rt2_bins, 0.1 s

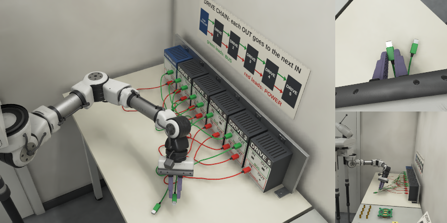R 654 -232 77, -24 -44 -86, -87 49 -1, 14. Base. Camera 337 -820 1053, 32 66 -68, 90 -43 1

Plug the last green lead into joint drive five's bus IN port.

0 139 128 133 128 128 155 255 128 128 128
